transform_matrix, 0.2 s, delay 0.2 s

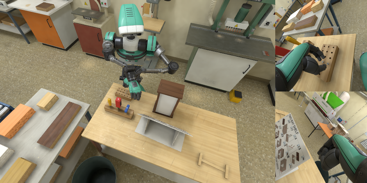R 688 149 390, 28 13 -95, 86 42 31, 0, tips 21 44 81, 17 48 124, 6 44 74, -10 40 66, -22 39 60. L 364 10 127, -3 -1 -100, -49 87 0, 17, tips 15 -30 125, 24 -63 125, 6 -62 125, -10 -40 66, -21 -39 60. Base. Camera 1240 185 1209, -60 -5 -80, -12 99 3
right matrix: -0.438 0.856 0.276 0.688 0.899 0.418 0.131 0.149 -0.003 0.306 -0.952 0.390; gripper: 0.000; thumb: 0.021 0.044 0.081; index: 0.017 0.048 0.124; middle: 0.006 0.044 0.074; ring: -0.010 0.040 0.066; little: -0.022 0.039 0.060
left matrix: -0.873 -0.488 -0.027 0.364 -0.487 0.873 -0.011 0.010 0.029 0.003 -1.000 0.127; gripper: 0.017; thumb: 0.015 -0.030 0.125; index: 0.024 -0.063 0.125; middle: 0.006 -0.062 0.125; ring: -0.010 -0.040 0.066; little: -0.021 -0.039 0.060
base: 0.000 0.000 0.000

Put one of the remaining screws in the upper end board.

right matrix: -0.438 0.855 0.276 0.688 0.899 0.418 0.132 0.149 -0.003 0.306 -0.952 0.389; thumb: 0.022 0.044 0.081; index: 0.017 0.048 0.125; ring: -0.010 0.040 0.067; little: -0.022 0.038 0.060
left matrix: -0.886 -0.464 -0.011 0.364 -0.464 0.886 -0.010 0.008 0.014 -0.004 -1.000 0.090; index: 0.023 -0.062 0.126; middle: 0.006 -0.063 0.125; ring: -0.010 -0.040 0.067
